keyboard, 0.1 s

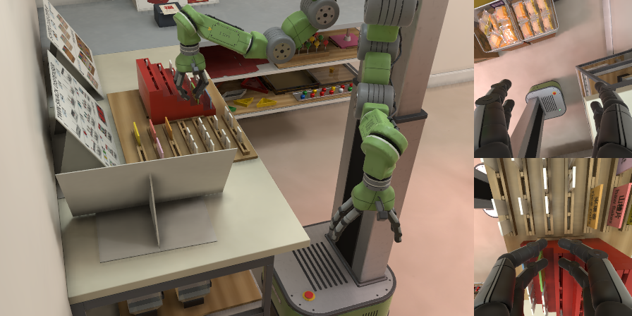R -137 888 1551, 0 100 1, -95 0 -30, 15, tips 19 -16 146, 18 16 146, -18 16 147, -18 -16 147. L 320 901 924, 0 100 0, -100 0 1, 126, tips 18 74 147, 18 -74 147, -18 -74 147, -18 74 147. Base. Camera 1872, 1 60 80, 100 -2 0

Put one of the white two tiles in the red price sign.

R> d9 f6 s20
